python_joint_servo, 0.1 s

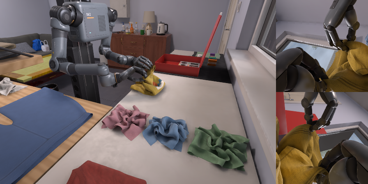R joints -7 18 -6 106 113 -29 -131, 586 -129 853, 91 23 -34, 8 71 70, 0, tips 17 45 120, 25 60 124, 6 61 125, -13 55 121. L joints -18 -6 -33 105 0 7 -53, 547 5 872, 94 2 -33, -26 66 -71, 0, tips 16 -48 120, 25 -60 125, 6 -59 124, -13 -54 121. Torso joints 639. Base. Camera 981 -844 1199, -46 75 -47, 85 52 0
right.servo_j([-0.119, 0.316, -0.113, 1.853, 1.966, -0.506, -2.290])
right.gripper.move(0.000)
right.move_thumb(0.017, 0.045, 0.120)
right.move_index(0.025, 0.060, 0.124)
right.move_middle(0.006, 0.061, 0.125)
right.move_ring(-0.013, 0.055, 0.121)
left.servo_j([-0.315, -0.102, -0.570, 1.831, 0.008, 0.115, -0.928])
left.gripper.move(0.000)
left.move_thumb(0.016, -0.048, 0.120)
left.move_index(0.025, -0.060, 0.125)
left.move_middle(0.006, -0.059, 0.124)
left.move_ring(-0.013, -0.054, 0.121)
torso.move(0.639)
base.move(0.000, 0.000, 0.000)

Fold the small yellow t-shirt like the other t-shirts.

right.servo_j([-0.134, 0.248, -0.068, 1.822, 2.009, -0.575, -2.399])
right.move_thumb(0.021, 0.070, 0.106)
right.move_index(0.023, 0.040, 0.116)
right.move_middle(0.006, 0.049, 0.120)
right.move_ring(-0.013, 0.056, 0.121)
left.servo_j([-0.317, -0.087, -0.579, 1.803, 0.047, 0.193, -0.977])
left.move_thumb(0.022, -0.072, 0.106)
left.move_index(0.023, -0.039, 0.115)
left.move_middle(0.006, -0.049, 0.120)
